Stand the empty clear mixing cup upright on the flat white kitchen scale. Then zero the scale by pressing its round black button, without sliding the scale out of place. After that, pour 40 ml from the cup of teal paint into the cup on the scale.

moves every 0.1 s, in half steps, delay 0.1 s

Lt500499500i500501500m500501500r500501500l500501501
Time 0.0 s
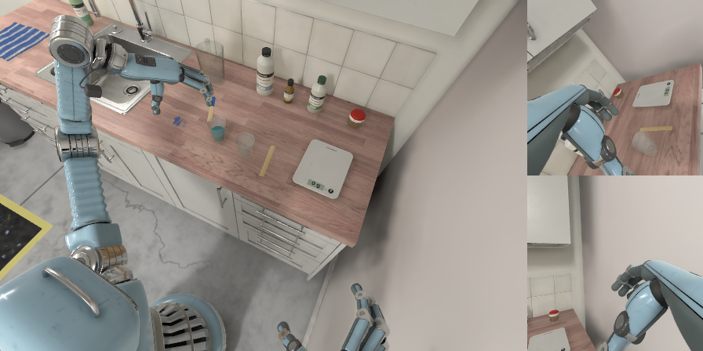C559 R526615256498567574587465534108t516523626i525655627m507655627r489656622l472656603e516660170 L452621376500600500405500468108t516477626i525345627m507345627r489344622l472344603e382639357

L506508503502500499500t500498500r500504500l500502502
L516520507503500498500t500493502i500505502m500503501
L530538512506502494500t500498501i500502501m500501501e483526503
L543554519508504491500t500494501i500505501m500503500e480542505
L552566523514506488500t500501500i500500499m500500499e470546501
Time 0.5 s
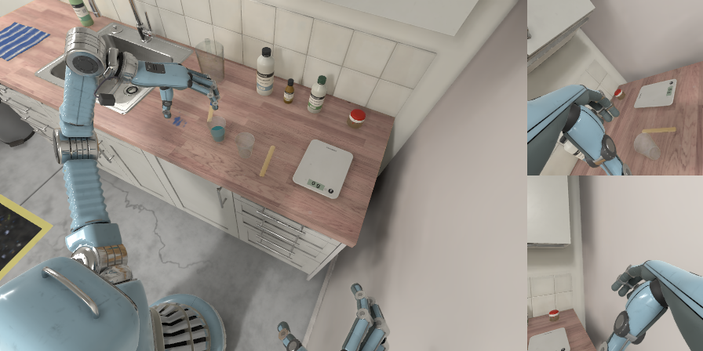C559 R526615256498567574587465534108t516523626i525655627m507655627r489656622l472656603e516660170 L457627378503600504405504469108t516473628i525348629m507347628r489348622l472346605e379642357

L556574525516506484500t500496501i500506501m500505500
L556578525518506483500t500502499i500499499m500501500
L553580525518506483500i500498499
L551580524518506483500
L546580524516506484500t500502499
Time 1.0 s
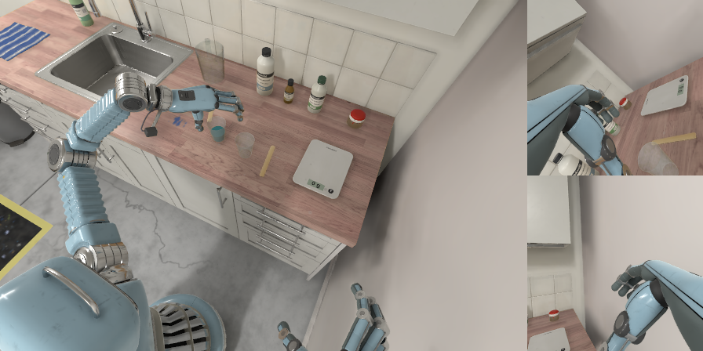C559 R526615256498567574587465534108t516523626i525655627m507655627r489656622l472656603e516660170 L473648386517597519405521477106t516472627i525350628m506350628r489348622l472346605e371653356

L538574522513504486500m500499500e482518492
L531566517508502491500
L520552511506502494500
L511536507
L503522505
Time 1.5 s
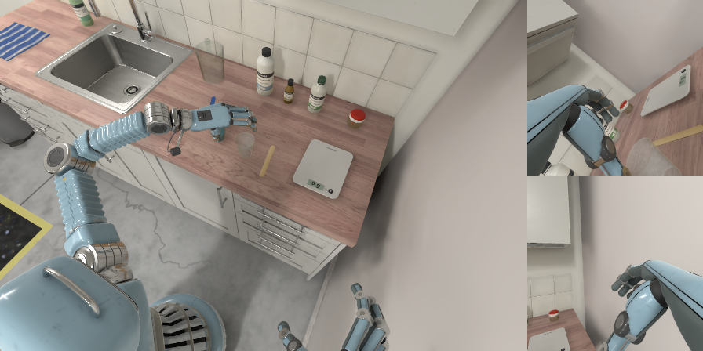C559 R526615256498567574587465534108t516523626i525655627m507655627r489656622l472656603e516660170 L483665391527593526407532483108t516473626i525349628m506349628r489348622l472346605e367658355

L501508502
hold
hold
hold
hold
L503514505t500496501i500505500m500504500r500505500l500504501
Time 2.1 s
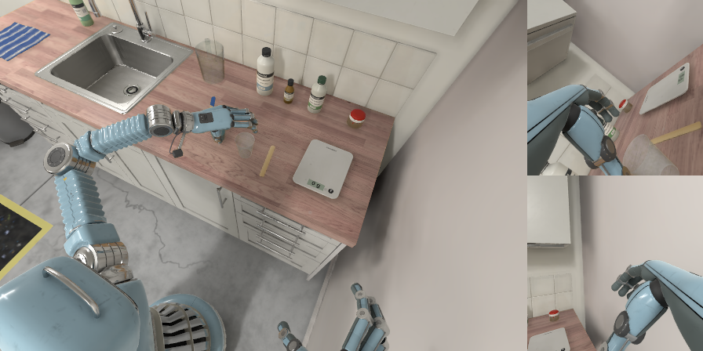C559 R526615256498567574587465534108t516523626i525655627m507655627r489656622l472656603e516660170 L483667391527593526407532482108t516473626i525349628m506349628r489348622l472346605e367659355

L508530509t500495502
L512544514t500496502i500505500m500504500r500505500l500505500
L513552515t500497501i500505500m500504500r500505500l500505500
L513554515t500495499i500505500m500504500r500505500l500505500
L512548514i500505500m500505500r500505500l500504500e509490504
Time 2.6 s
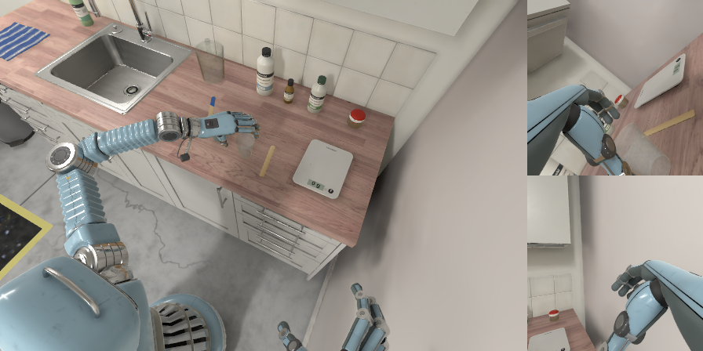C559 R526615256498567574587465534108t516523626i525655627m507655627r489656622l472656603e516660170 L486678395527593526407532482096t516468628i525357627m506355628r489356622l472355607e368659355

L510538510i500505500m500505500r500505500l500504499
L506528506t500498498i500505500m500505500r500505500l500504499
L504514502t500497499i500505500m500505500r500505500l500504500
Lt500497500i500505500m500505500r500505500l500505500
Lt500503499i500505500m500505500r500505500l500505500
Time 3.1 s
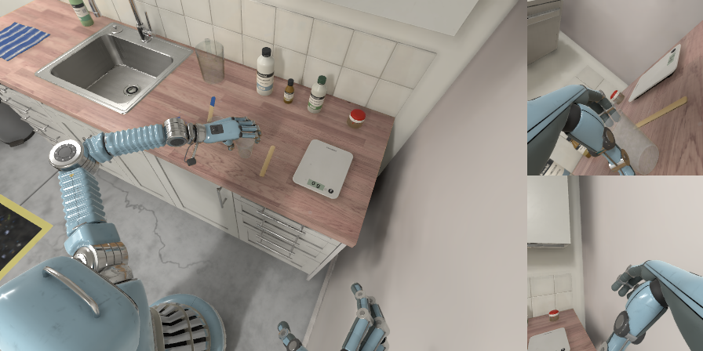C559 R526615256498567574587465534108t516523626i525655627m507655627r489656622l472656603e516660170 L488686397527593526407532483083t516464627i525365627m506363627r489364622l473362606e370658356

Li500505500m500505500r500505500l500505500
Li500505500m500505500r500505500l500505500
Li500505500m500505500r500505500l500505500
Lt500501500i500505500m500505500r500505500l500505500
Li500505500m500505500r500505500l500505500
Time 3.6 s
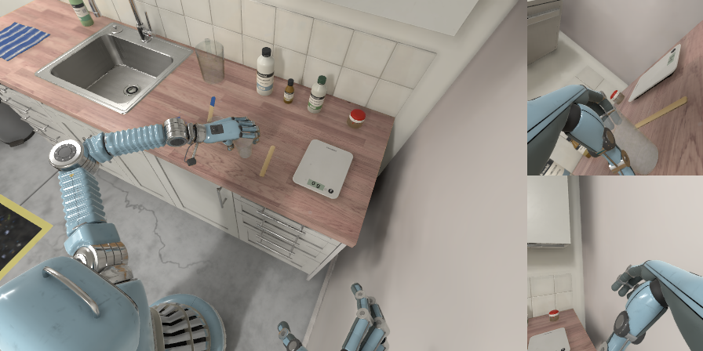C559 R526615256498567574587465534108t516523626i525655627m507655627r489656622l472656603e516660170 L488686397527593526407532482078t516466626i525373627m506371627r489372622l473371606e370658356

Li500505500m500505500r500505500l500505500
Li500505500m500505500r500505500l500505500
Li501500500m500505500r500505500l500505500
Li500499500m500505500r500505500l500505500
Li500501500m501500500l500502500
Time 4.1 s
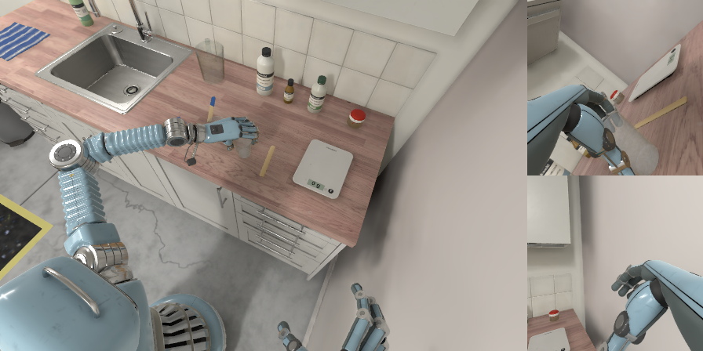C559 R526615256498567574587465534108t516523626i525655627m507655627r489656622l472656603e516660170 L488686397527593526407532482073t516467626i525378627m506378628r489380622l473379606e370658356

Lt500497501i500503500
Lt500495501i500504500m500500499
Lt500495501m499502499
Li499504500
Lm500503500
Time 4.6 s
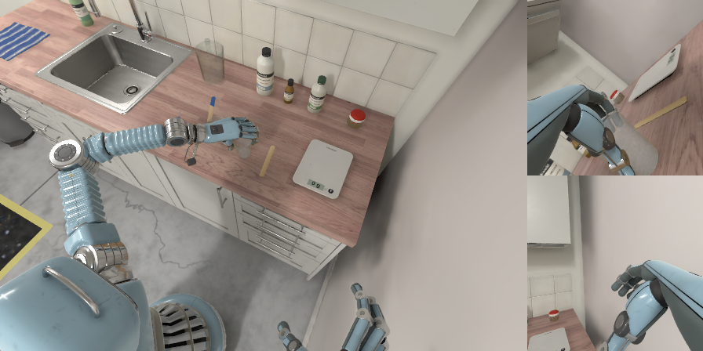C559 R526615256498567574587465534108t516523626i525655627m507655627r489656622l472656603e516660170 L488686397527593526407532482069t516464627i525379627m506378627r489383622l473381606e370658356

hold
Lr500501500
hold
L500496500
L500482500
L504462500
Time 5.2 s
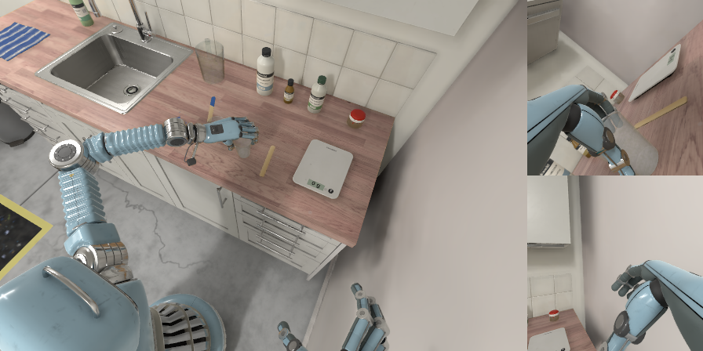C559 R526615256498567574587465534108t516523626i525655627m507655627r489656622l472656603e516660170 L488686397527593526407532482068t516464627i525380628m506379627r489384622l473381606e370658356

L521444497
L543438494500502500500
L569454488500506500500
L590476485500508500500
L598492485500506500500
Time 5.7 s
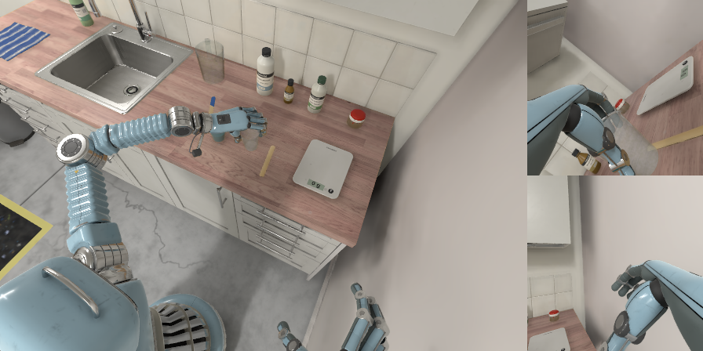C559 R526615256498567574587465534108t516523626i525655627m507655627r489656622l472656603e516660170 L497673396527593525406532484068t516464627i525380628m506379627r489384622l473381606e379653360

L598496485502506499500
L597498483502508499500
L599500484502508499500
L599500484501508497500
L598500485499508498500
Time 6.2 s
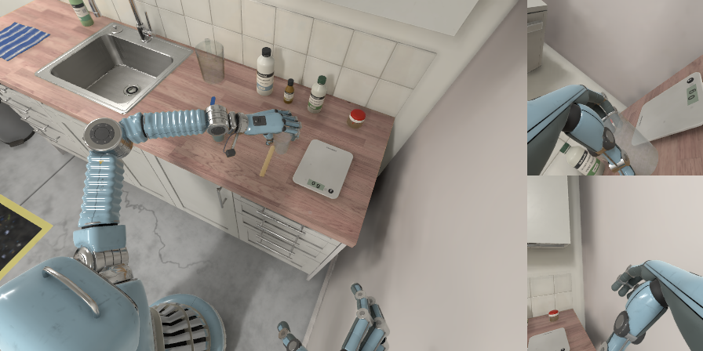C559 R526615256498567574587465534108t516523626i525655627m507655627r489656622l472656603e516660170 L525672391528593523405531492068t516464627i525380628m506379627r489384622l473381606e404638361

L597498488502508499500
L600500489502506499500
L594508487502506499500
L583520487501504497500
L560534493501502497500
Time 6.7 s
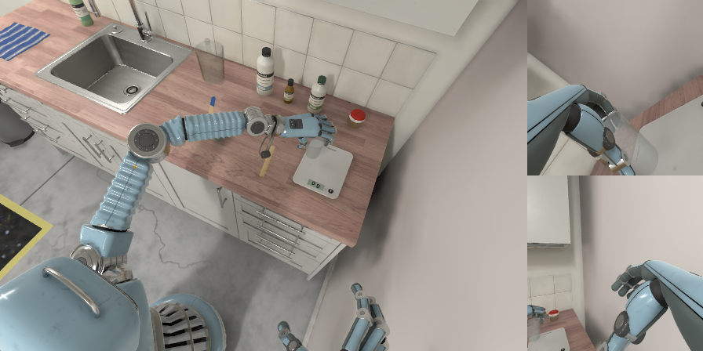C559 R526615256498567574587465534108t516523626i525655627m507655627r489656622l472656603e516660170 L553672387530593521405531499068t516464627i525380628m506379627r489384622l473381606e433638355

L536542498
L516536500
R497498499 L503526501
L498514501
hold
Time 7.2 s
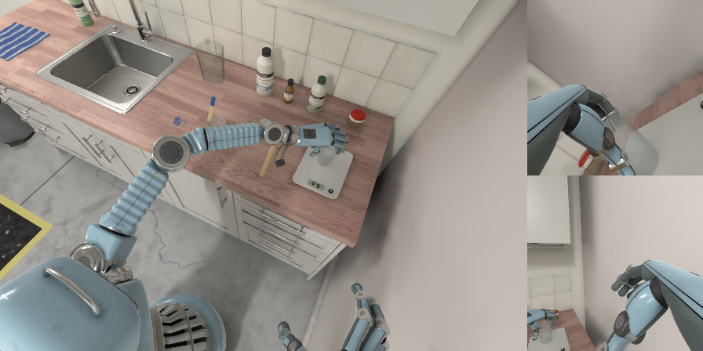C559 R526615256498567574587465534108t516523626i525655627m507655627r489656622l472656603e516660170 L562681385531593521405532500068t516464627i525380628m506379627r489384622l473381606e443642351

hold
R505510513499500498500t500505500i500494500m500494500r500494500l500497503 Lm500501500
R512520532496498498500t500509502i500488500m500488500r500488500l500491503 L499496498t500499500i500501500
R519532553494496494500t500510501i500488500m500488500r500488500 L494482497t500501501i500499500m500499500r500499500l500499500
R523540568493496492500t500510500i500488500m500488500r500488500l500488500 L485464495t500502501i500497500m500497500r500496500l500496500
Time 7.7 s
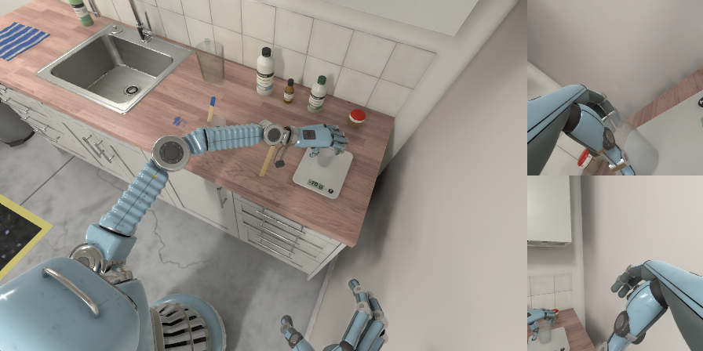C559 R528617260498568573587465535104t516528627i525648627m506648627r489649622l472651607e517661171 L562681385531593521405532500068t516464627i525379628m506379627r489384622l473381606e443642351

R526546577490496490500t500510501i500500501m500501500r500495500l500495499 L470444492497498499500t500504500i500495500m500495500r500494500l500494500
R529548582489494488500t500503500i500499501m500501500r500496500l500496499 L451434496492496498500t500512499i500472500m500476499r500473500l500475500
R530548584488492486500t500499498i500496500m500495500r500497500l500498500e513524550 L428450512485492495500i500476500m500474501r500472500l500470499
R528550585485492486500t500506498i500497499m500495500e512524557 L409476527478490494500t500508498i500484498m500479499r500479499l499476496
R530550587485492486500i500497499m500495500e509516552 L402492538473488493500i500493499r500490499l501495499
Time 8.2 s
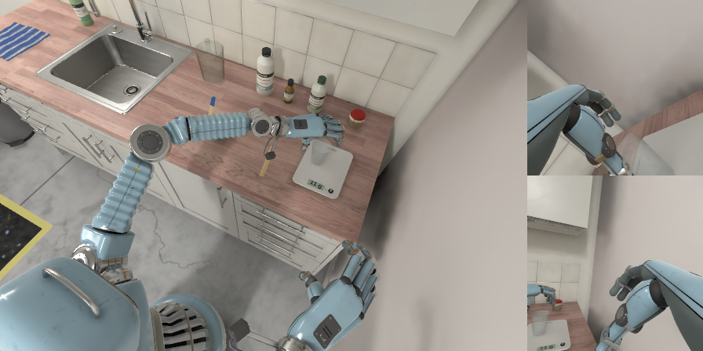C559 R536630281501575566581461544086t516537628i525639628m506640627r489637622l472640606e520666183 L551668385533593517406534494102t516474628i525355628m507356628r489358623l472353607e431632353

R529550587484492484500t500502500i500496500m500497500l500499500e507510552 L400498542472486491500r500494500l501500500
R530550584484492484500t500506501i500491501m500494500e506510554 L404500537471484489500t500498500m500499500
R529550582484492484500t500501500i500499500m500499500e502508556 L409502534469484490500t500497500
R530550584483492482500m500501500 L413504534469484490500
R528548585483492482500 L415502533469484490500
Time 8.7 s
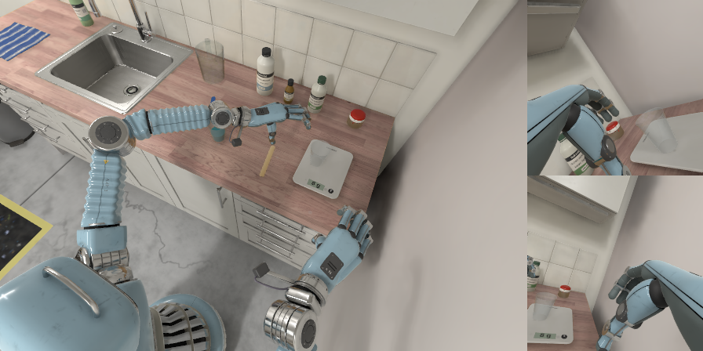C559 R544645304507585552570459558071t516545628i525631628m506633627r489636622l472638606e522669198 L525667395541591497412539472108t516475627i525348627m507348627r489347622l473346605e404637360

R528550585484492484500t500499500 L418504534469484490500e426574508
R530550584486492483500 L420504533469484490500
R532552583486492483500 L420502533469484490500
R529550582486492483500 L420500533471484489500
R528556581487494485500 L420502533469484490500
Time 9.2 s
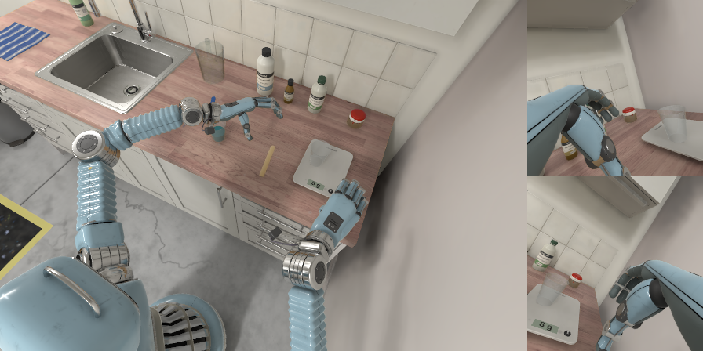C559 R553660327517591539558459570075t516543628i525634627m506634627r489636622l472638606e521668215 L504667403552582479423536447108t516474626i525348627m507348627r489347622l473346604e384655362

R528560576488494486500 L419502531469484490500
R528564569489494488500 L417502532471484489500e449528479
R526568561491496489500e473516562 L417502532471484489500e452526477
R521564548495498491500e478516550 L415502533469484490500e456528477
R518560536495498496500e483502535 L413504534469484490500e461528476
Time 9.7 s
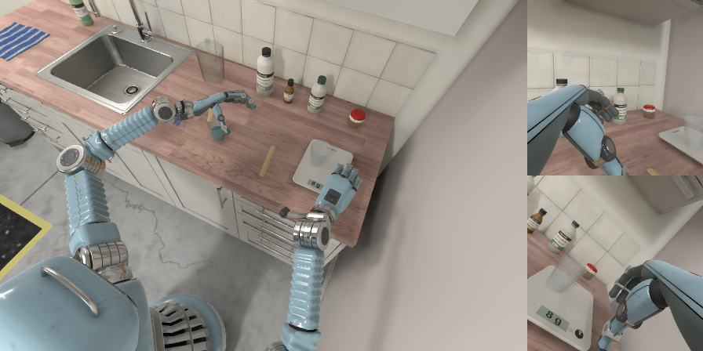C559 R561677348526592528549462579075t516543628i525634627m506634627r489636622l472638606e515668233 L482667411565568466436525427108t516474626i525348627m507348627r489347622l473346604e369666357

R515540522498498497500e488500523 L406502533471484489500e462524474
R509526511e492508514 L402502534471484489500e464522474
R505516504e495506507 L404504534473486490500e470520476
L409510534477488492500
L427524526483490494500
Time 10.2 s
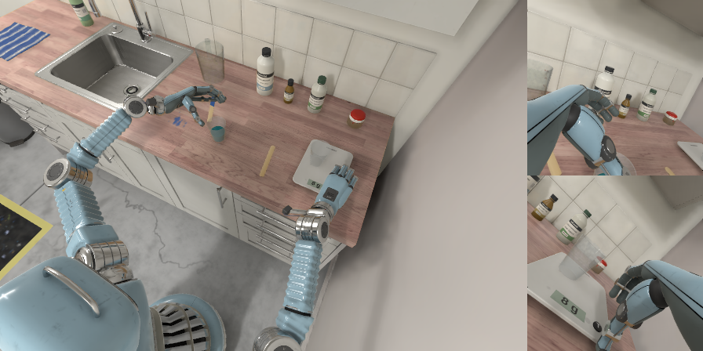C559 R564688354528592526547463580075t516543628i525634627m506634627r489636622l472638606e512670240 L457668420577550460450508414108t516474626i525348627m507348627r489347622l473346604e359673350

L451538515486492496500
L478538506492496498500
L497530499
L503516498
L501504497500500500500
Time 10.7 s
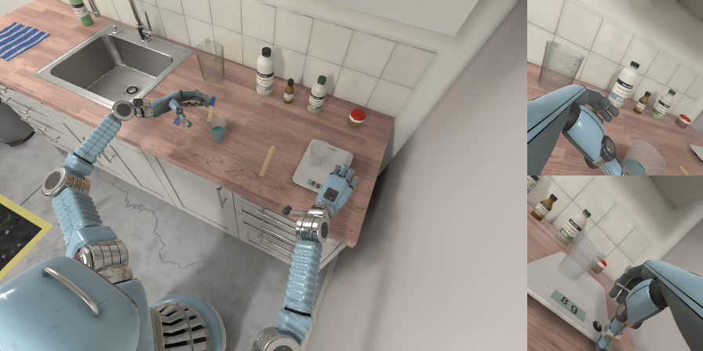C559 R564688354528592526547463580075t516543628i525634627m506634627r489636622l472638606e512670239 L446676424581542459455500411108t516474626i525348627m507348627r489347622l473346604e356679346

hold
hold
L502498499
hold
Rt505503501i500505500m500501500
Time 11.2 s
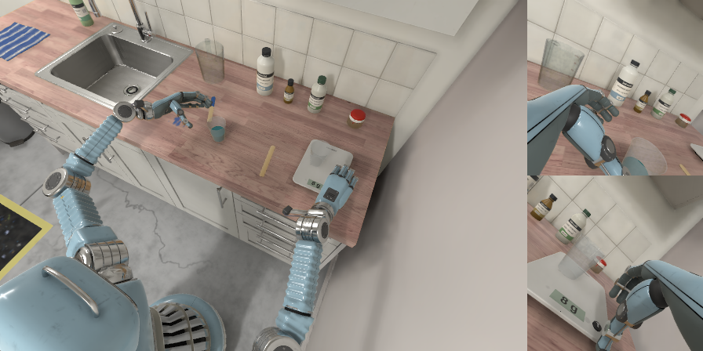C559 R564688353528592526547463580075t516543628i525634627m506634627r489636622l472638606e512670239 L446677424581542459455500411108t516474626i525348627m507348627r489347622l473346604e356679346

Rt532520498i501520497m500513502r500505500l500501499
Rt554546481i503545485m500541500r498525498l497508497
Rt550566457i503553472m499563484r495549487l492519491
Rt515570441i502538473m498558469r493553474l487526483
Rt492548453i501518481m498534472r495534476l488522482
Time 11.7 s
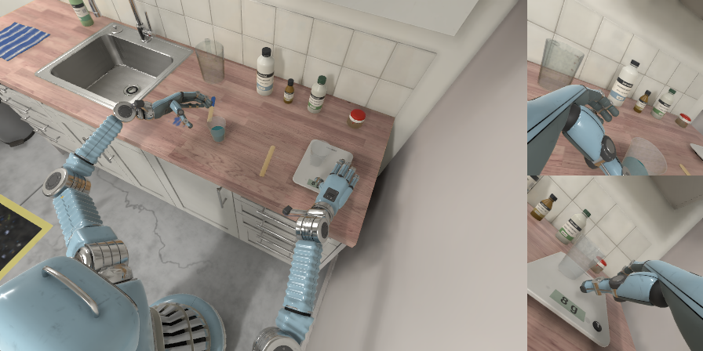C559 R564688354528592526547463580073t579601597i528689606m506692620r485677615l466654600e512670239 L446677424581542459455500411108t516474626i525348627m507348627r489347622l473346604e356679346

Rt480526476i501510487m499513485r497516483l493513486
Rt488508495i499502498m500502497
Rt496495508i492479521m499476522r500493508l499500499
Rt495481518i487430542m499416538r502448536l502479518
Rt485467521i492406531m501372500r507387521l513424526
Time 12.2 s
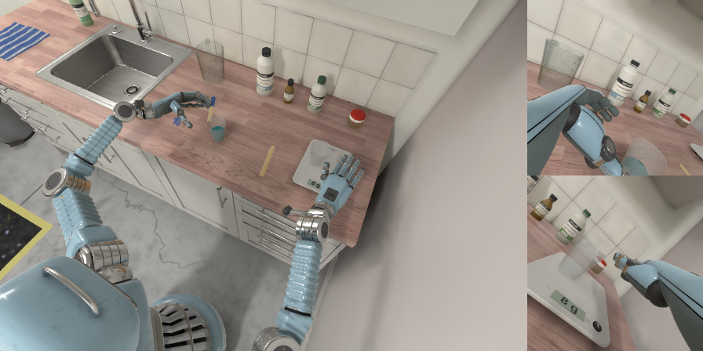C559 R564688354528592526547463580040t561634568i523686609m504695616r481695602l457669585e512670239 L446677424581542459455500411108t516474626i525348627m507348627r489347622l473346604e356679346

Rt470457514i499422509m503394461r508381470l520399492
Rt470464504i501467498m503449454r506426448l515423462
Rt479476498l510472460
Rt491491497i500495498m500498495l504494481
Rt496496499m500499497r500499493l501499493
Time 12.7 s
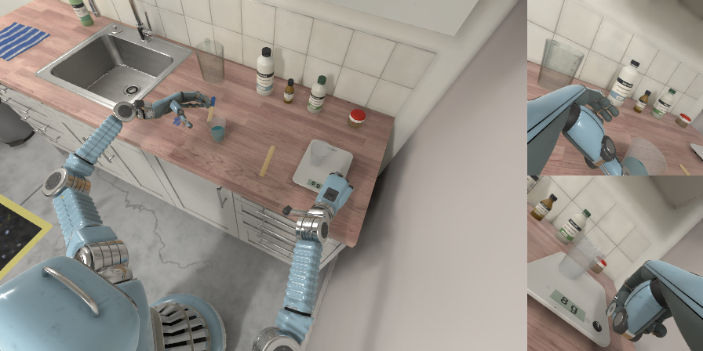C559 R564688354528592526547463580000t525584583i518598631m507570588r490563579l478562568e512670239 L446677424581542459455500411108t516474626i525348627m507348627r489347622l473346604e356679346

R499502498m500499497r500500493l501499496
R502506499t499498500i500496499m500499497
R502508499m500499497
R502510499
R501510497i501499500m499500498
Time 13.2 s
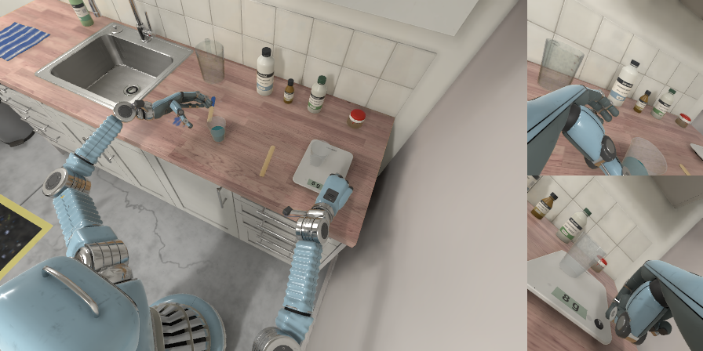C559 R565689354528592526547463580000t523581582i518591628m507569584r490563572l479561563e512670239 L446677424581542459455500411108t516474626i525348627m507348627r489347622l473346604e356679346

R501512497m499500498
R502510499m499500498
R500510500
R499510498
R499510498
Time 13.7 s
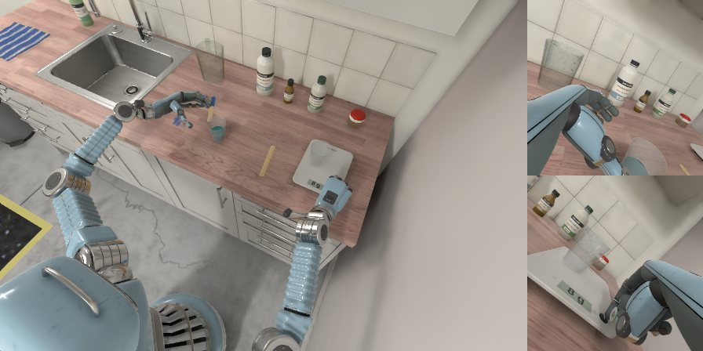C559 R565693353528592526547463580000t523581582i519590628m506569582r490563572l479561563e512672239 L446677424581542459455500411108t516474626i525348627m507348627r489347622l473346604e356679346

R500512500
R500500500i500499500
hold
Ri500498500
hold
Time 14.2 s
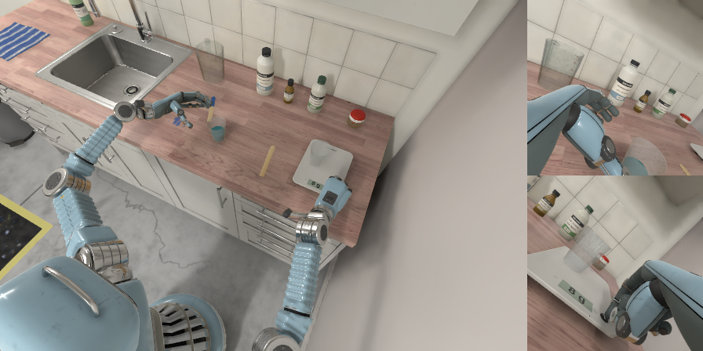C559 R565693353528592526547463580000t523581582i519590628m506569582r490563572l479561563e512672239 L446677424581542459455500411108t516474626i525348627m507348627r489347622l473346604e356679346

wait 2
R499488498i500499499
R499476498
R501462497
R502460499i501500500
R500472500m499500500
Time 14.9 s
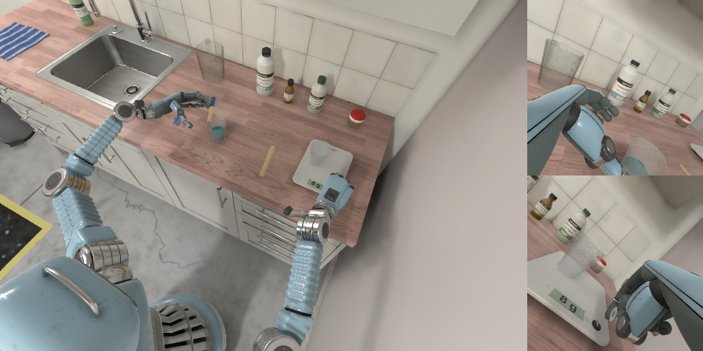C559 R565687353528592526547463580000t523581582i520589627m506569582r490563572l479561563e512669239 L446677424581542459455500411108t516474626i525348627m507348627r489347622l473346604e356679346

hold
Ri499501501
Rm501500500
R500498496i499500500 L501500497t500495500i500505500m500505500r500505500l500503502
R500486488m500501500 L511510491
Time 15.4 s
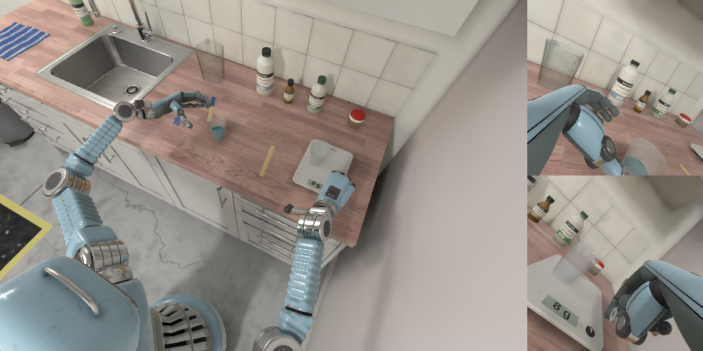C559 R565685353528592526547463580000t523581582i520590628m506569582r490563572l479561563e512667240 L446677424581542459455500411108t516474626i525348627m507348627r489347622l473346605e356679346

R499472478m500501500 L522522485t500496501i500505500m500505500r500505500l500506501
R495460459i501500500 L534528478t500498502i500505500m500505500r500505500
R495456443 L542532476t500494500i500505500m500505500r500505500l499504499
R494460430 L545532474i500505500m500505500r500505500l499504499
R492468422e525500423 L543528475i500505500m500505500r500505500l500504500
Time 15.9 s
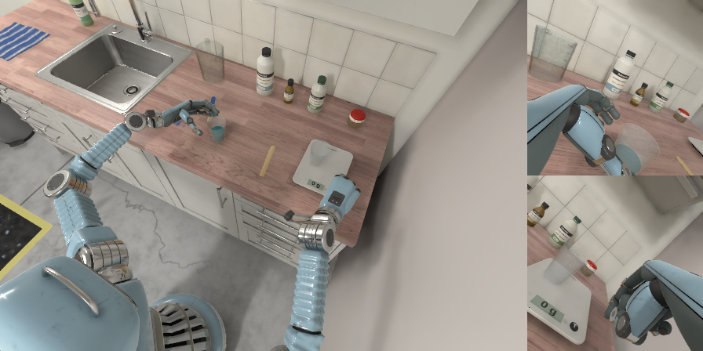C559 R564676343528592527547463580000t523581582i520590628m506569582r490563572l479561563e517665230 L455684419581542459455500411092t516466628i525357627m506357627r489356622l473355606e355681345

R490478415i499500500m500499500 L536520479i500505500m500505500r500505500l500505500
R491484417 L526514485t500497499i500505500m500505500r500505500l500505500
R492488426i499500500m501500500 Lt500498500i500505500m500505500r500505500l500504500
R492490438 L502500499t500495500i500505500m500505500r500505500l500504500
R493492456i499500500 Li500505500m500505500r500505500l500504500
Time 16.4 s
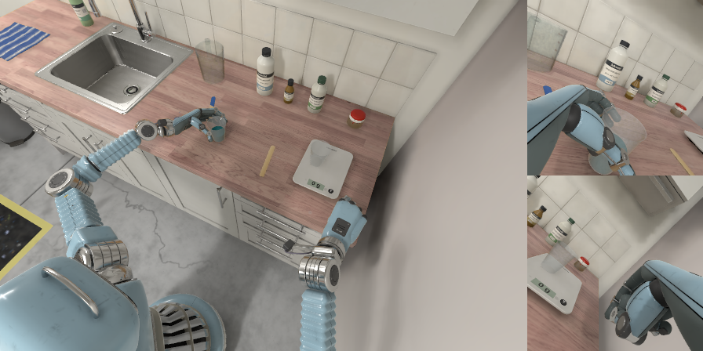C559 R562670322528592527547462580000t523581582i519590628m507569581r490563572l479561563e522665209 L462688415581542459455500411081t516463627i525366627m506365627r489365622l473363607e356681346

R496496470 L499500498t500495500i500505500m500505500r500505500l500504500
R497498483 Lt500495500i500505500m500505500r500505500l500504500
R499498494 Lt499500500i500505500m500505500r500505500l500504500
Lt500499500i500501500m500500501r500506500l500505500
Lt500498500i500502500m500500501
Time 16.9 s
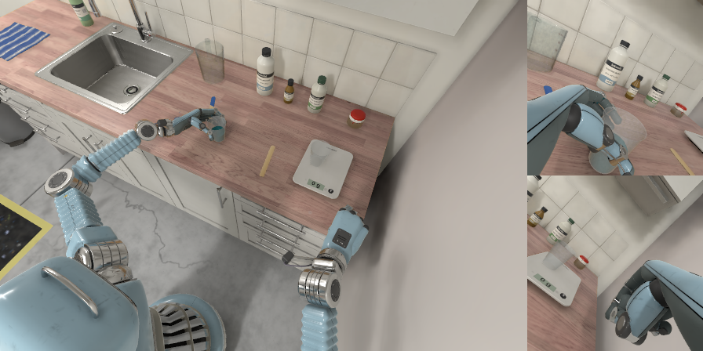C559 R561669316528592527547463580000t523581582i519590628m507569581r490563572l479561563e522665202 L462689415581542459455500411069t516457628i525372627m506372627r489373622l473370607e356681346

Lt500494501i500502501
Li500504500m500502499
Ri501499500m499500500
Lt500496500i500505500m500503499l500501500
hold
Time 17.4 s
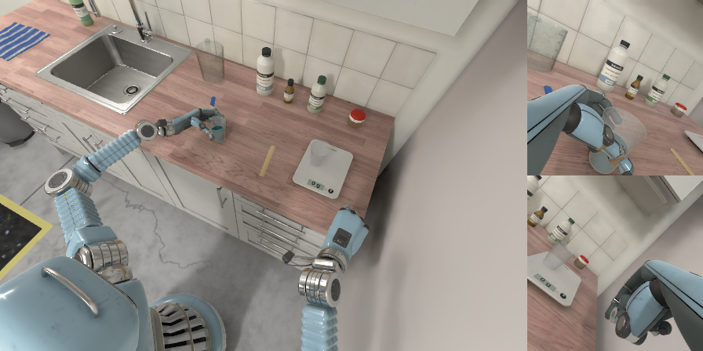C559 R561670316528592526547463580000t523581582i519590628m507569581r490563572l479561563e522664202 L462689415581542459455500411065t516454628i525372627m506371627r489375622l473373607e356681346

Lm500502500r500502500
Ri499500500m501500500
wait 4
R501498497
hold
hold
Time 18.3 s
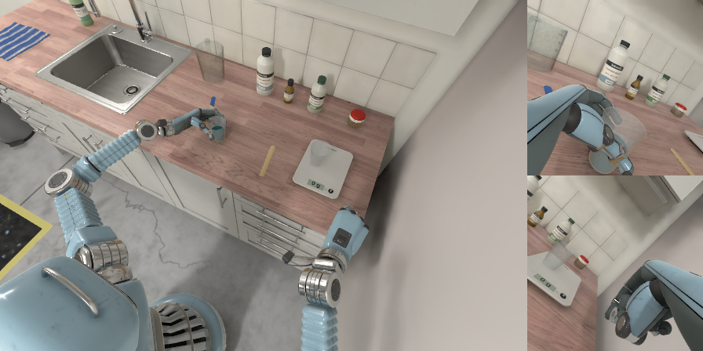C559 R561669316528592526547463580000t523581582i519590628m508569581r490563572l479561563e522664202 L462689415581542459455500411065t516454628i525372627m506372627r489376622l473373607e356681346

hold
L500484500
L502466499
L512448497e503462512
L527440498e513450518
L553448499500502500500e527450526
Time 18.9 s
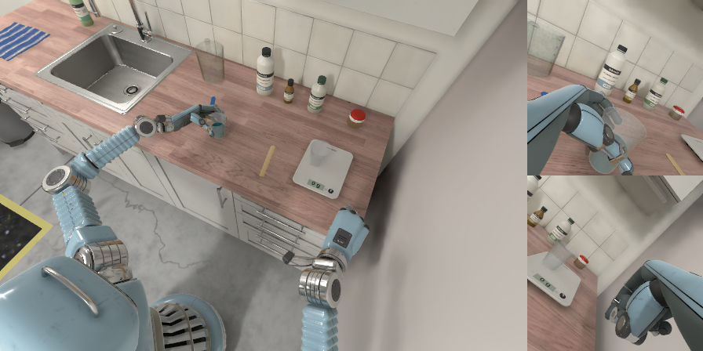C559 R561669316528592526547463580000t523581582i519590628m508569581r490563572l479561563e522664202 L463682415581542459455500411065t516454628i525372627m506372627r489376622l473373607e356676347

Rm499500500 L578464499500504500500e546458536
L590482499502504499500e553460536
L592494500502504499500
Ri501500500 L592496500500504500500
L595498500500506500500
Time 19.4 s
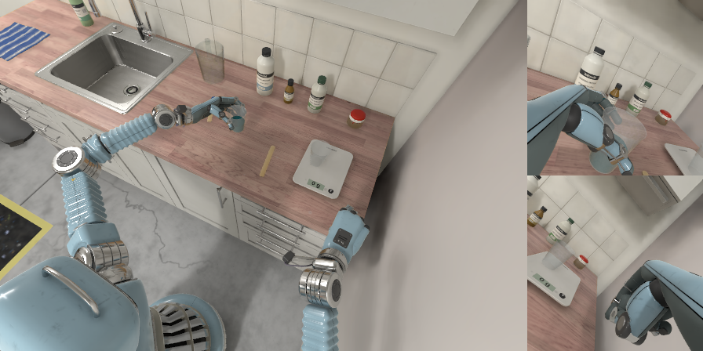C559 R561669316528592526547463580000t523581582i519590628m507569581r490563572l479561563e522664201 L484674415579542456452500412065t516454628i525372627m506372627r489376622l473373607e369664357

Rm499500500 L597500499500506500500
L592498500500506500500
L574498501502504499500e569466516
L555496503e552474509
Ri499500500m501500500 L547498505500500500500e547492510
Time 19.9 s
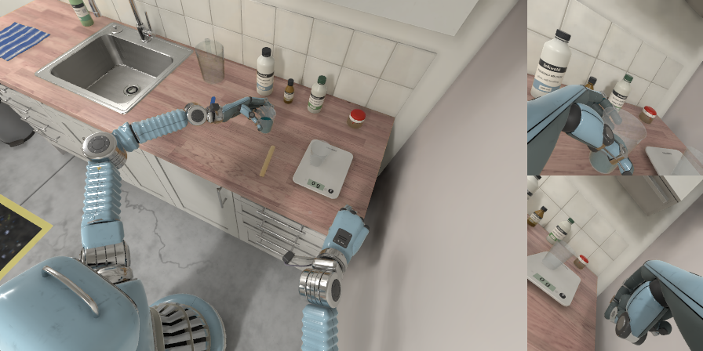C559 R561669316528592526547463580000t523581582i520590628m506569581r490563572l479561563e522664202 L509674414576542451446500416065t516454628i525372627m506372627r489376622l473373607e390657364

R499498498 L550496503500502500500e548510511
L556496500506502503500e551520512
L561496497512504505500e556532514
R499498498e500502500 L566492494516504507500e563532510
Re500504500 L569492488522502510500
